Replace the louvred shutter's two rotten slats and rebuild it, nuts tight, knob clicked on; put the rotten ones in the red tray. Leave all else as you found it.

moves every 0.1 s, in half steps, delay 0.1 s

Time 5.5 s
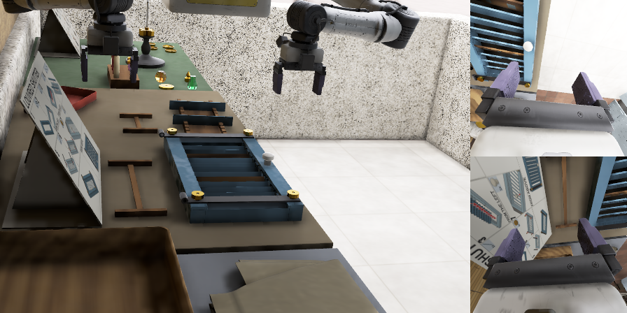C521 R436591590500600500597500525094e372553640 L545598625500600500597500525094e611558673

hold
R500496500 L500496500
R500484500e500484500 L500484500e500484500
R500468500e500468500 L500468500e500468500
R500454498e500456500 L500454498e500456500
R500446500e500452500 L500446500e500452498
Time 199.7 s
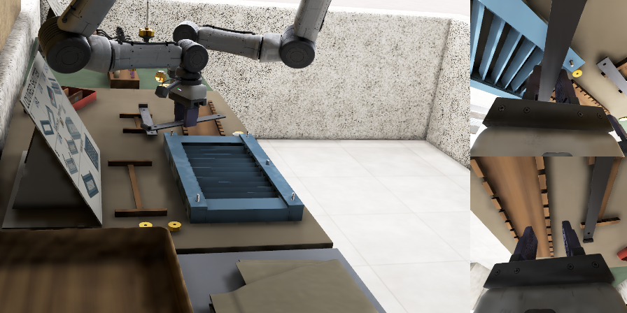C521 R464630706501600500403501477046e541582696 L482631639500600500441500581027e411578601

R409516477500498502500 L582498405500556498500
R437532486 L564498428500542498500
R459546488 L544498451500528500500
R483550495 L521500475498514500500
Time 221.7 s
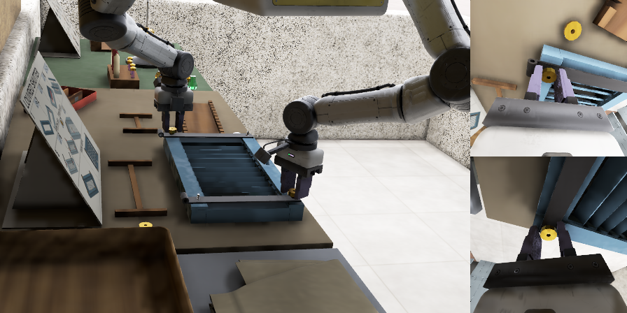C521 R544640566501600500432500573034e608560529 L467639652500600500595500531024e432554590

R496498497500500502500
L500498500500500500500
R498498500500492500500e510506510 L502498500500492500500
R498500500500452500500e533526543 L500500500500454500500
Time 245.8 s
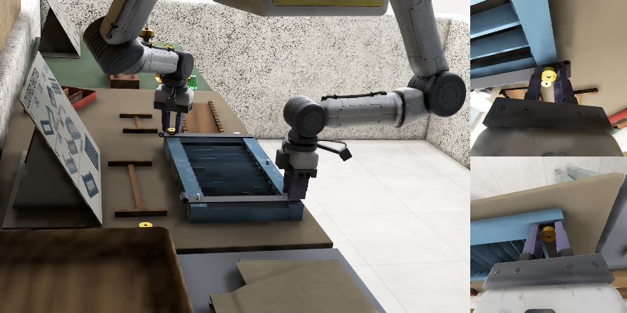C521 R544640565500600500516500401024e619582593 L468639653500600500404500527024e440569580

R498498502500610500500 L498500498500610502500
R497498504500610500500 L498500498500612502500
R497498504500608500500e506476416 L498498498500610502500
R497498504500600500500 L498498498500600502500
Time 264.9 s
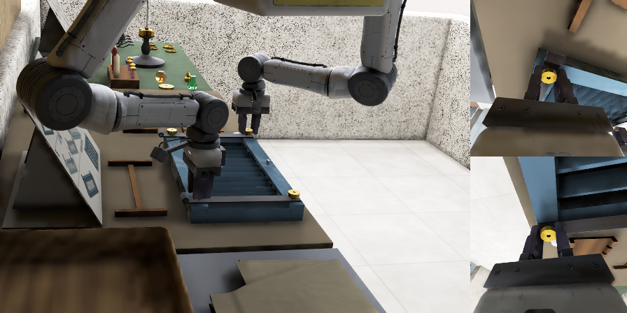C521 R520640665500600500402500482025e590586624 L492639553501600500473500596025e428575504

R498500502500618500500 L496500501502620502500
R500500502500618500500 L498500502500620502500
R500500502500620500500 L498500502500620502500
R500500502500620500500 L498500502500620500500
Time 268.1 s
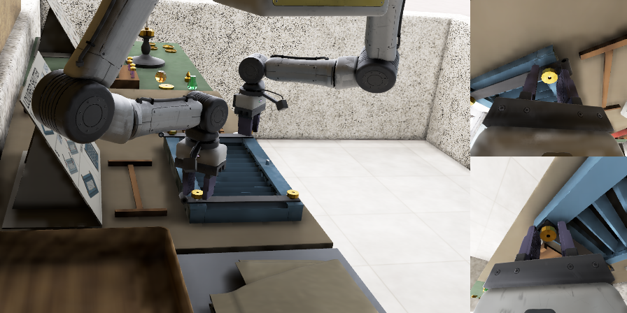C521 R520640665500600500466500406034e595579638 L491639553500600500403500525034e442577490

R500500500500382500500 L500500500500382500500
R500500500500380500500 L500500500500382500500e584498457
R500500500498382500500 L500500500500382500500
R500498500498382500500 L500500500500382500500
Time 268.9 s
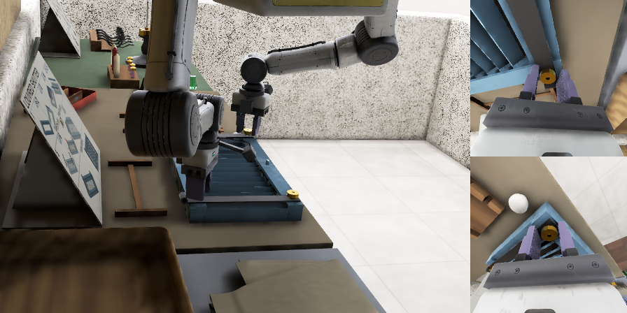C521 R520640665500600500598500478034e596565656 L491639552501600500487500401034e481575473

R500498500500428500500 L500498500500428502500
R500500500500470500500 L500500500
hold
L501500496500500500500
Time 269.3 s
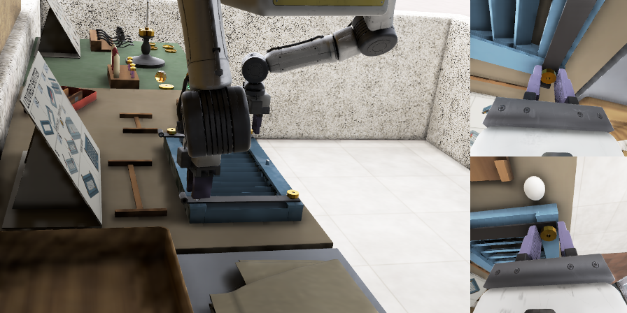C521 R520640665500600500595500531027e595561660 L491639553500600500539500408025e497572474

hold
L501500496500502500500
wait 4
R499502496
hold
hold
R499502496500548500500 L500500498500548500500
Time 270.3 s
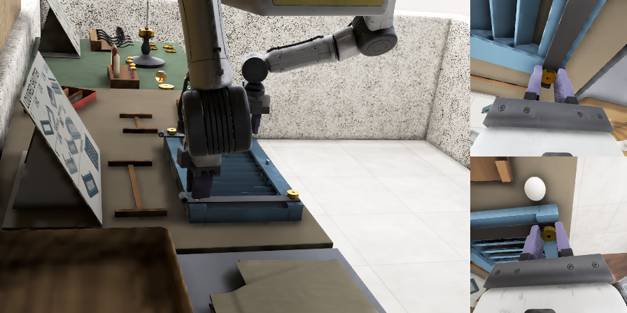C521 R520640665500600500595500531025e595561660 L491639553500600500539500408025e498572474

R499502496500594500500 L500500498500596500500e391518495
R497502495500618500500 L500500498500620500500
R497502495498620500500 L500500500500622500500
R497502495498620500500 L500500500500622500500e377512525
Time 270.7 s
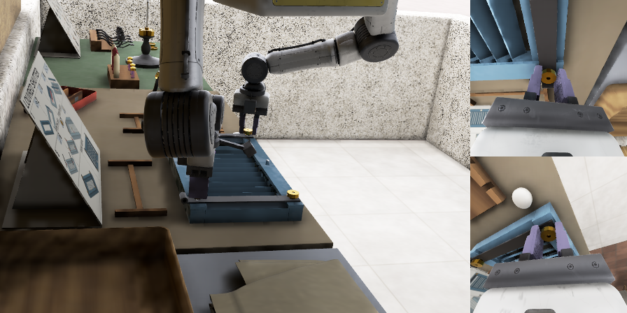C521 R520640665500600501598500479025e596565656 L491639553500600500488500401025e481575473

R497502495500620502500 L500500500500622500500
R496502497500618502500 L500500502500622500500
R496502497500620502500 L500500502500622500500
R496502497498620502500 L500500502500620500500
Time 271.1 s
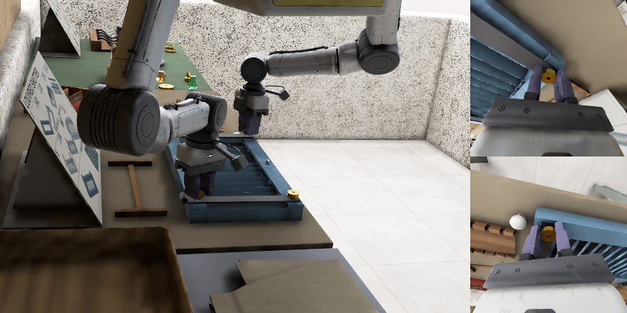C521 R520640665500600500549500413025e597572648 L491639552500600500418500443025e458576479

R496502497500620502500 L502500502500620500500e416500555
R496502499500620500500 L502500502500622500500
R496502499500620500500 L502500502500622500500
R496502499500620502500 L502500502500622500500
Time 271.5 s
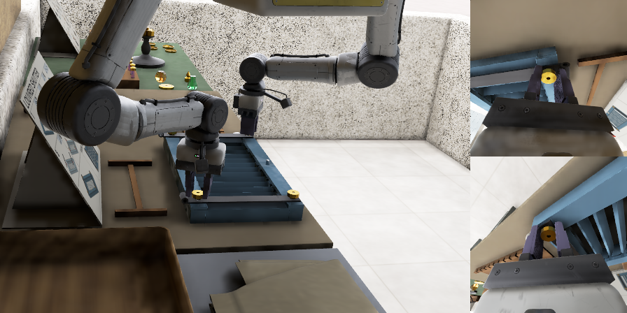C521 R520640665501600500458501409025e595580636 L491639552500600500406500534025e438576492

R496502499500620502500 L502500502500622500500
R496502499500620502500 L502500502500620500500
R498502500500620502500 L502500502500620500500
R498502500500620502500 L504500501500622500500
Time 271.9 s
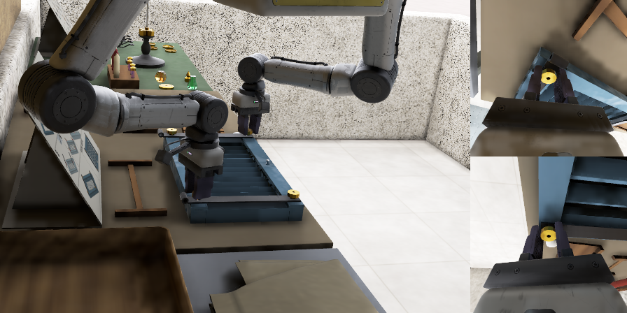C521 R520640665501600500404500471025e590586623 L491639552499600500462500593025e428575504

R498502500500622502500 L504500501500622500500
R498502500500620500500e455522438 L504500501500622500500
R500502500500620500500 L502500500500622498500e461486574
R500502500500620500500 L502500498498620500500
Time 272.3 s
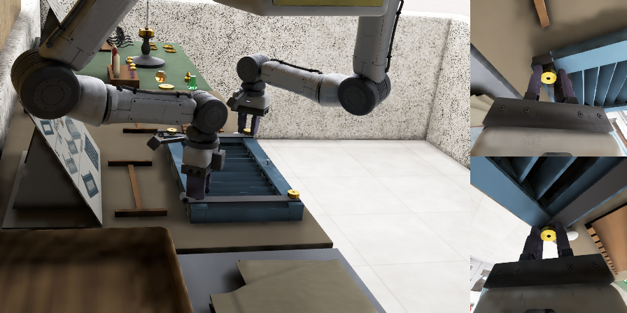C521 R520640665500600500410500544025e583590614 L491639553499600500535500594025e422574513

R500502500500620500500 L502500498498620500500
R500502500500620500500 L502500498500620500500
R502502500500620500500e431500444 L502500498500620500500
R502502498500620500500 L502500498500618500500
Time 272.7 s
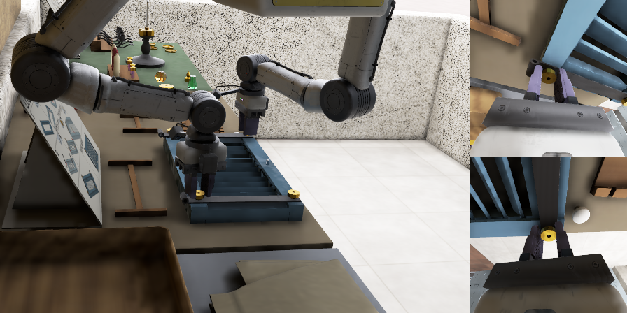C521 R519640665500600500483500599025e567592598 L491639553500600501597500525025e415570533

R502502498500612500510 L500500498500610502510
R502502498500572500509e458494474 L500500498500572502509
R503502496500528500500
L498500498500504500500
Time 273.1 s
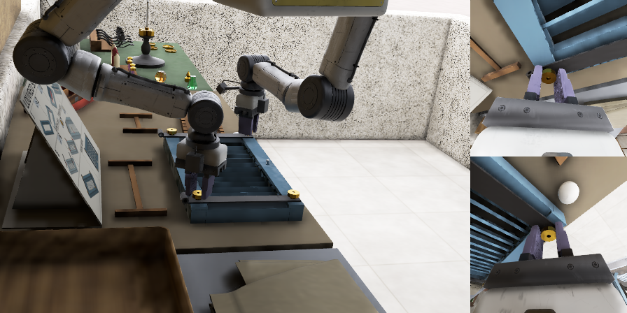C521 R519640665500600500544500590025e558591593 L491639553500600501593500464025e414567544

hold
R498498500500500500500
R498498502500492500500 L500500500500492500500
R498498502500452500500 L502500500500452500500
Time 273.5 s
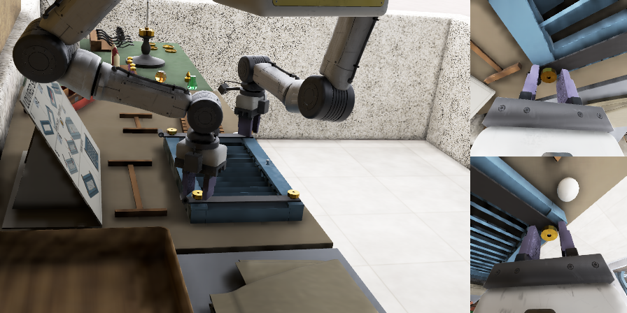C521 R520640664500600500546500589034e558591592 L491639552500600500592500462034e414567544

R500500502500410500500 L502500500500410500500
R502502500500386500500e575506547 L502502498500386500500
R502502498500382500500 L500500500500382500500
R502500500500382500500 L500500500500380498500
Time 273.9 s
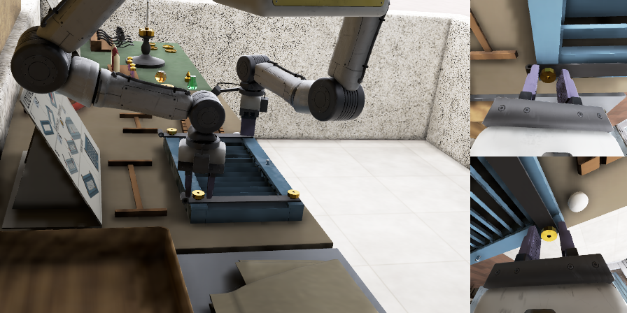C521 R519640665500600500495500600034e567592598 L491639552500600500599500513034e416570533

R498498500500382502500 L498500500500382498500
R498500500500380502500e563488565 L498500500500382500500
R500500500500380500500 L500500500500382500500
R502500502500382500500 L502500500502382500500
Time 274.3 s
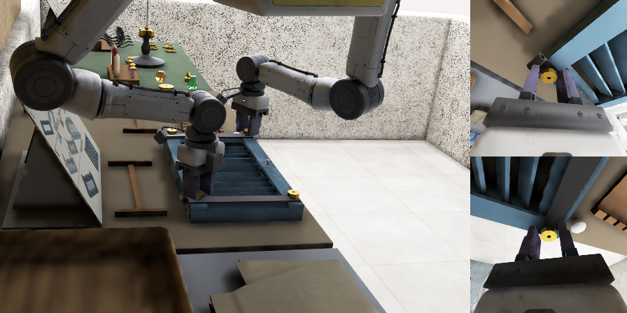C521 R519640664500600500422500562034e580591610 L491639552500600500555500583034e420573517

R500500500498382500500 L500500500500382500500
R500500500498382500500 L500500500500382500500e539510444
R500500500498382500500 L500500500500382500500
R500498502500382502500 L500500500500382500500
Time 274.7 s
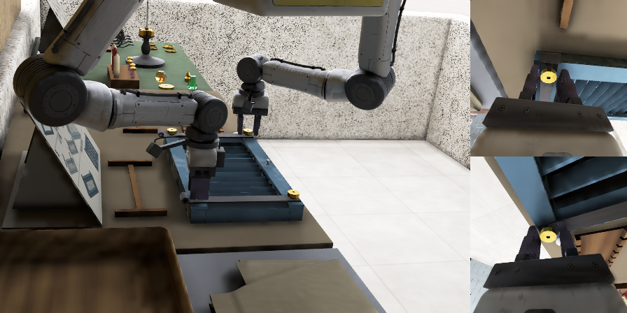C521 R520640665501600500404501473034e591585626 L491639553500600500465500594034e430575501

R500500500500382502500 L500500500500380500500
R500500500500382500500 L502500500500380500500
R500500500500382500500 L502500500500382500500
R500500500500382500500 L500500500500382500500e562502451
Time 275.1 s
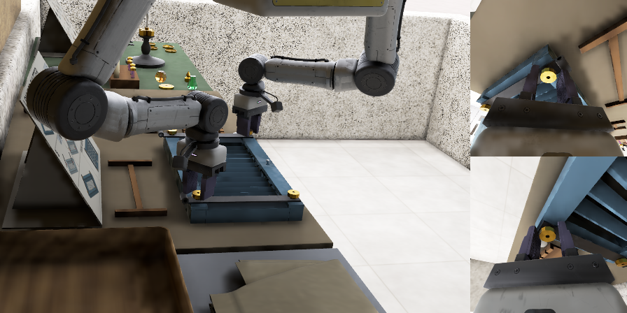C521 R520640665500600500447500415034e595580635 L491639553500600500411500545034e439576492

R500500500498380500500 L498500500500382500500
R500500500500380500500 L500500500500382500500
R500498502500382500500 L500500500500382502500
R500500500500382500500 L502500498500380502500
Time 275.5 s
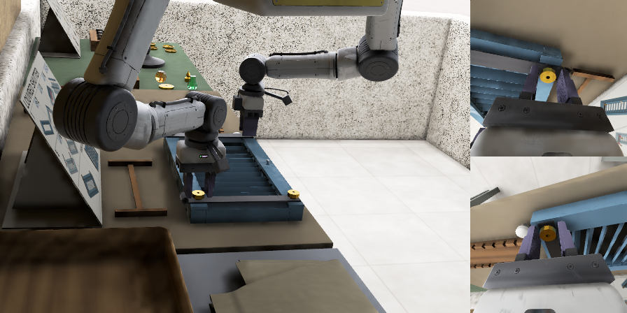C521 R519640665500600500529500404034e596573646 L491639553501600500407501463034e453577482

R500500500500382500500 L500500500500382500500e601494464
R500500500500380500500 L500500500502382500500
R500498500500380500500 L500500500502382500500
R500498500498382500500 L502500498500382500500e622484489
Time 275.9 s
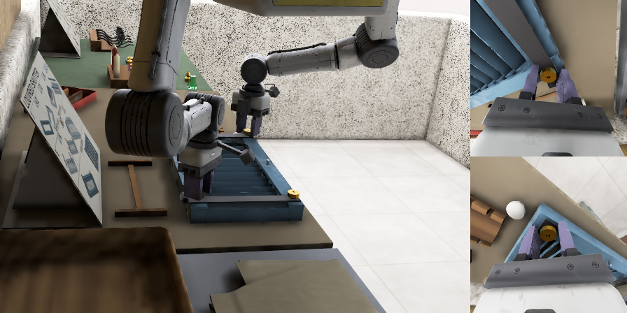C521 R520640665500600500591500458034e596567654 L491639553500600500466500406034e474575475

R500500500498390500487 L500500500500390500487
R498500502500428500500 L500500502500428502500
hold
hold
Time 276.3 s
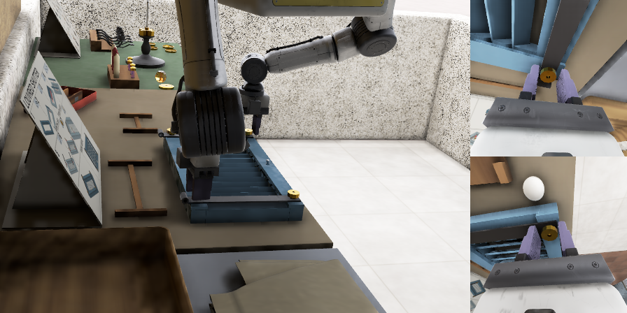C521 R520640665500600500596500528034e594562660 L491639552501600500537500407034e497572474

R498500500500500502500 L498498500
hold
hold
R500500500500500500500
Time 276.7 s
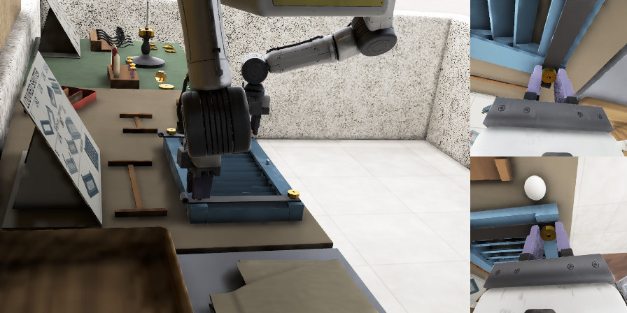C521 R520640665500600500595500531024e594561660 L491639553500600500538500408025e497572474

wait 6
R500500500500548500500 L500498500500546500500e442508495
R500500500500594500500 L500498500500594500500
R498500500500618500500 L496498499500618500500
R500500500500618500500 L498498500500620500500e373514514
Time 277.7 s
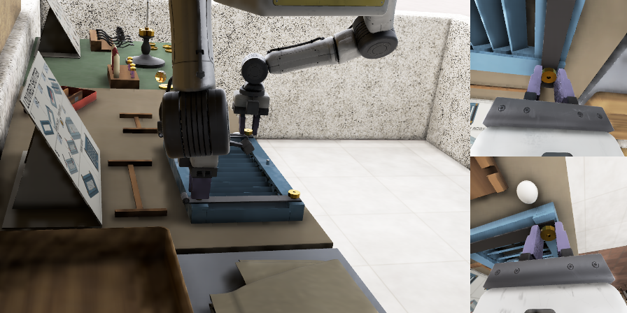C521 R520640665500600500600500500024e595563658 L491639553500600500508500400025e487574473

R500500500500618500500 L498498500500620500500
R500500500500618500500 L498498500500620500500
R500500500500620500500 L498498500500620500500
R500500500500620500500 L498498500500620500500
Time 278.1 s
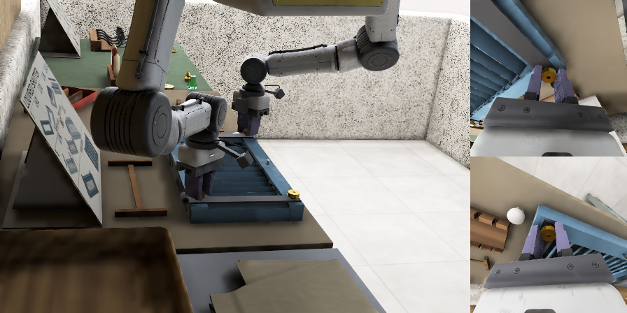C521 R520640665500600500566500425024e596570650 L491639553500600500431500427025e463576478

R500500500500620500500 L498498500500620500500e407502549
R500500500500620500500 L498498500500620502500
R500500500500618500500 L498498500500620502500
R500500500500618500500 L498498500500622502500
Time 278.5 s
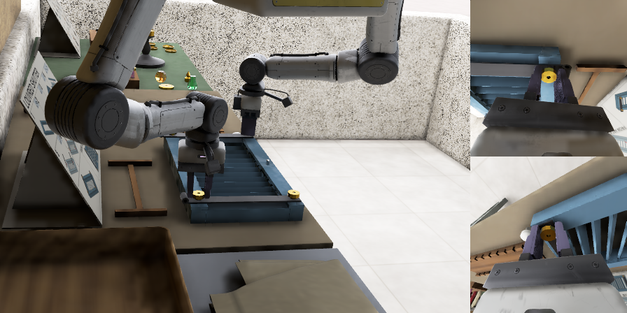C521 R520640665500600500487500401024e596577641 L491639553500600500400500503025e445577487

R498500500500618500500 L498498500500620500500
R498500500500620500500 L498498500500620500500
R498500500500618500500 L498498500500620502500
R498500500500618500500 L498498500500620502500e451490564
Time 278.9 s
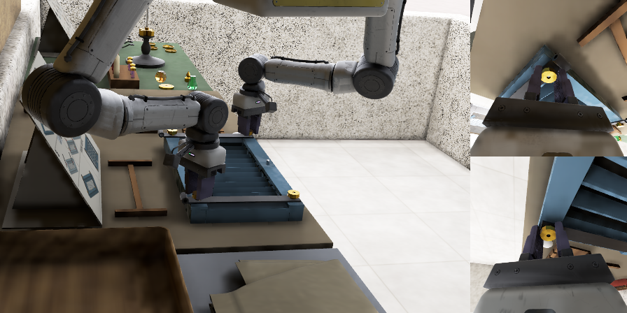C521 R520640665500600500417500444024e593583630 L491639553500600500436500577024e433576498

R498500500500618500500 L498498500500620502500
R498500500500618500500 L498498500500620500500
R498500500500620500500 L500498500500620500500
R498500500500620500500 L500498500500620500500
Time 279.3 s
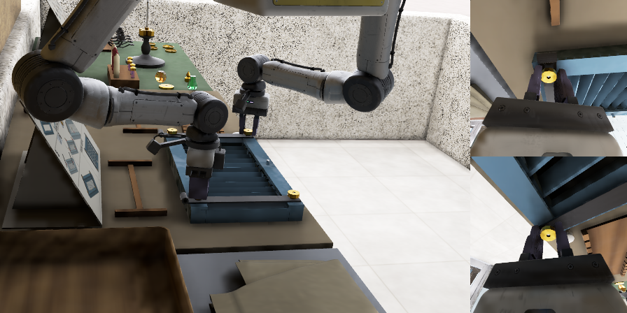C521 R520640665500600500406501534024e583590614 L491639552500600500526500597024e422573514

R498500500500618500500e446514441 L500498502500620500500
R496500499500618500500 L500498502500620500500
R496500501502618500500 L500498502500620500500
R496500501502620500500e433502446 L500498502502620500500
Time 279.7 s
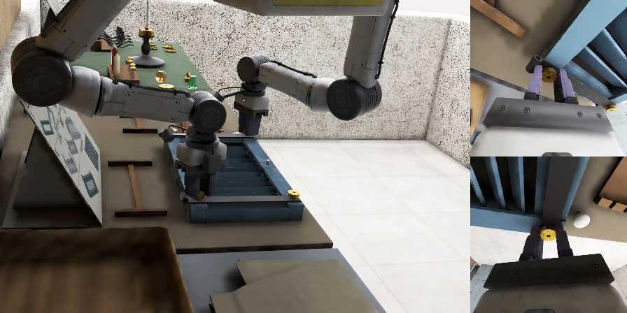C521 R520640665500600500454501589024e575592605 L491639552500600500584500554025e418571524

R498500502500618500500 L500498502502618500500e484480593
R498500502500610500510 L500498502500610500510
R498500502502572500509 L500498502500572502509
hold
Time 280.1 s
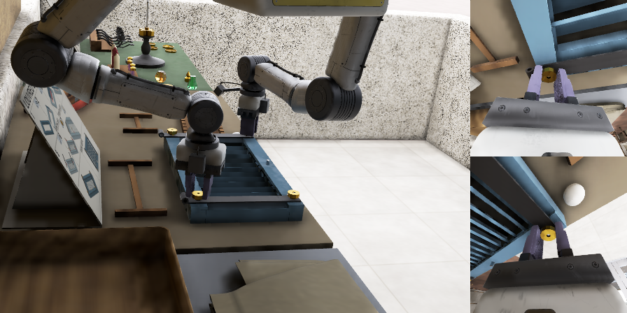C521 R520640665501600499534500594024e561592594 L491639552500600500597500475024e414567542

L500498502502506500500
hold
R498498500500500502500 L500500500
R498498500500492502500 L502500500500492500500
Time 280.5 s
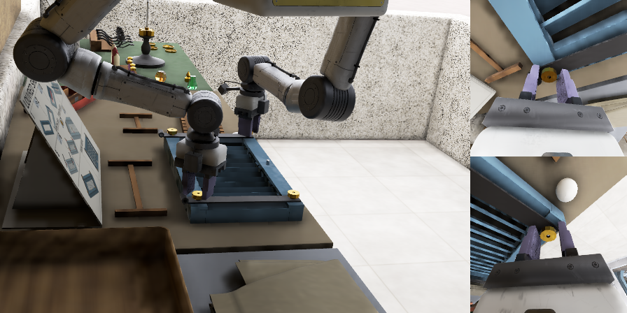C521 R520640665500600500546500589033e558591593 L491639553500600500592501462034e414566545

R498500500500452500500 L502500500500452500500
R500500502500408500500e558508538 L500500500500408498500
R502500500500386500500 L500500498500384498500
R502500500500380500500 L502500498500380500500
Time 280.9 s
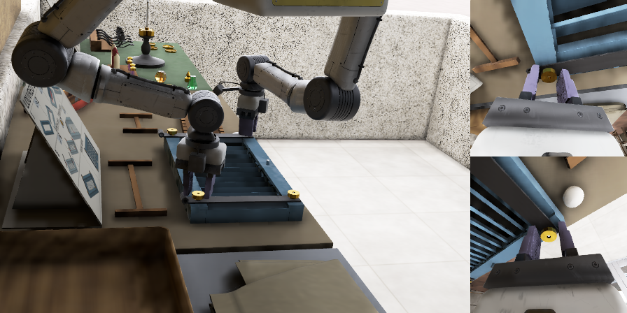C521 R520640665500600500505500600033e568592599 L491639553500600500600500503034e415569533

R500500500500378500500e570496560 L500500500500380500500
R500500500500378500500 L500500500500380500500
R502500500500380500500 L500500500500380500500
R500500500498380502500 L500500500500380500500
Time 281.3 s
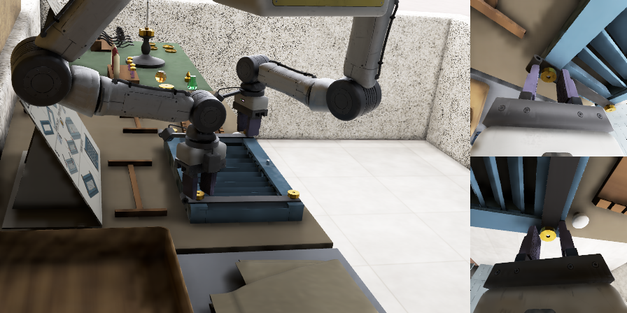C521 R520640665500600501435500576033e578592608 L491639553500600500571500571034e419572521

R500500500498380500500e552478571 L500500500502380500500
R500500502500380500500 L500500500502380500500
R500500502500380500500 L500500500500378500500
R500500500498380502500 L500500500500380500500
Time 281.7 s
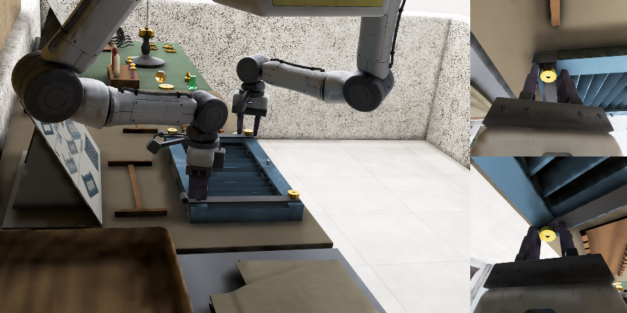C521 R520640665501600501400501501033e589587621 L491639553500600500493500600034e426575507

R500500500498380502500 L500500500500380500500
R502498500500380500500 L500500500500380500500
R500498500500380500500 L500500500500380500500e553504449
R498500500500380500500 L500500500502380500500
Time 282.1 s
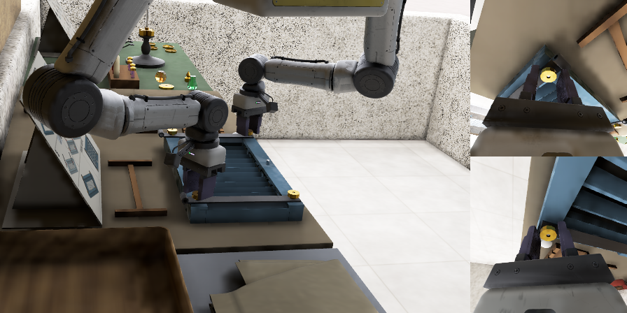C521 R520640665500600500442500418033e595579637 L491639553500600500414500551034e439576492

R500500502500380500500 L500500500502380500500
R500500500500380500500 L502500498500380500500
R500500500498380500500 L500500500500380500500
R500500500498380500500 L500500500500380500500
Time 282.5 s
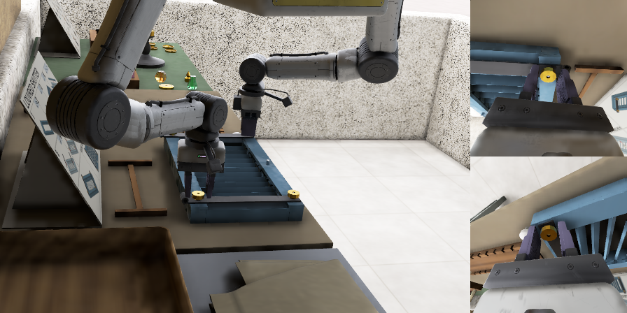C521 R520640665500600500513500401033e596574645 L491639552500600500402500478034e450577484

R500498502500380502500 L500500500500382500500e593496461
R500498500500388502467 L502500498500388500467
R500500500500428500500 L500500500500428500500
R500500500500472500500 L500500500500472502500
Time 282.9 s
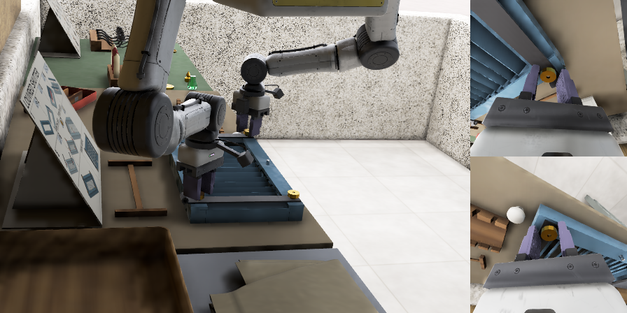C521 R520640665500600500582500443033e596568653 L491639552500600500451500413034e469576476

hold
hold
hold
hold
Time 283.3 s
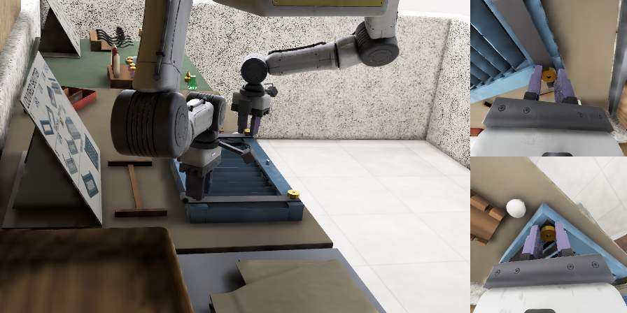C521 R520640665500600500589500454025e596567654 L491639553500600500462500407024e473576475

hold
R500500500500544500500 L500500500500544500500
R500500500500588500500 L500500500500588500500
R498500500500610500500 L500500500500610500500e396504535
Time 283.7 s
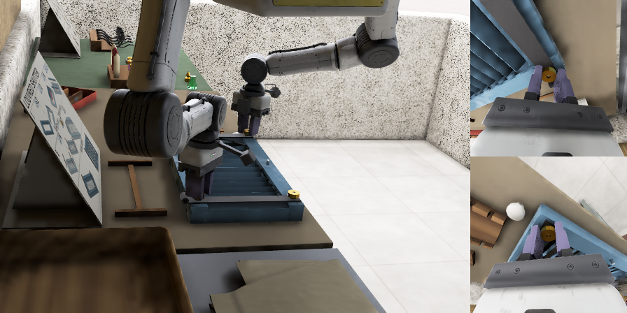C521 R520640665500600500578500438024e596568653 L491639553500600500445500417024e471576475

R498500500500610500500 L500500500500610500500
R498500500500610500500 L500500500500612500500
R500500500500610500500 L500500500500612500500
R500500500500610500500 L498500500500610500500
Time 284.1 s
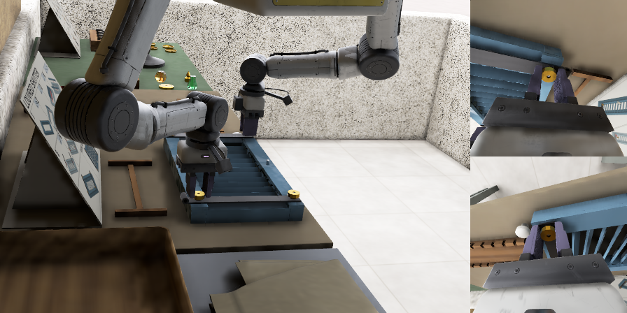C521 R520640665500600500512500401024e597573645 L491639553500600500402500480024e451577483

R500500500500610500500 L498500500500610500500
R498500500500610500500 L498500500500610500500
R498500500500610500500 L498498500500610500500
R498500500500610500500 L498498500500610502500
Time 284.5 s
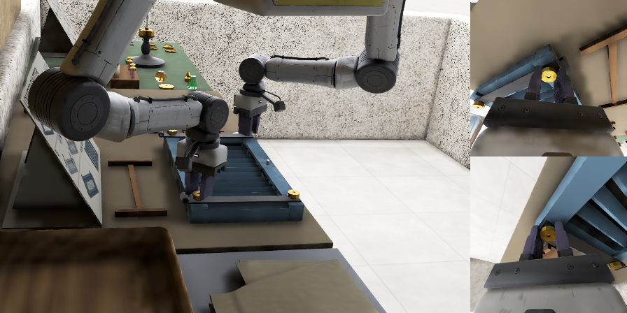C521 R520640665500600500438500422024e595580636 L491639553500600500417500555024e438576493

R500500500500610500500 L498498500500610502500e448494557
R500500502500610500500 L498498500500610502500
R498498502500610500500 L498498500500610502500
R498498502500610500500 L498498500500610502500
